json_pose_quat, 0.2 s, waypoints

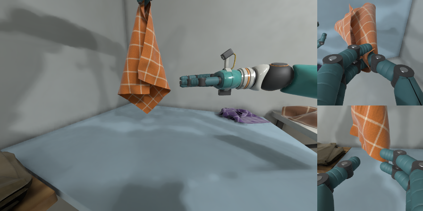R 533 -123 173, 28 96 -6, 96 -29 0, 30, tips 0 -24 146, 12 23 146, -12 23 147. L 561 9 403, 28 14 -95, 51 82 27, 0, tips 0 -2 143, 12 -5 147, -12 -4 147. Base. Head -5 15. Camera 195 -8 188, 96 -8 -26, -9 -100 0
{"right": {"position": [0.533, -0.123, 0.173], "rotation": [0.409, -0.585, -0.436, -0.548], "gripper": 0.030, "thumb": [0.000, -0.024, 0.146], "index": [0.012, 0.023, 0.146], "middle": [-0.012, 0.023, 0.147]}, "left": {"position": [0.561, 0.009, 0.403], "rotation": [0.117, 0.281, 0.946, 0.108], "gripper": 0.000, "thumb": [0.000, -0.002, 0.143], "index": [0.012, -0.005, 0.147], "middle": [-0.012, -0.004, 0.147]}, "base": [0.000, 0.000, 0.000], "head": [-0.088, 0.263]}

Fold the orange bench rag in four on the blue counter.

{"right": {"position": [0.532, -0.122, 0.174], "rotation": [0.397, -0.595, -0.423, -0.557], "gripper": 0.029, "thumb": [0.000, -0.023, 0.145], "index": [0.012, 0.022, 0.146], "middle": [-0.012, 0.023, 0.146]}, "left": {"position": [0.563, 0.010, 0.403], "rotation": [0.121, 0.211, 0.966, 0.091], "thumb": [0.000, -0.026, 0.126], "index": [0.012, 0.019, 0.133], "middle": [-0.012, 0.018, 0.133]}}
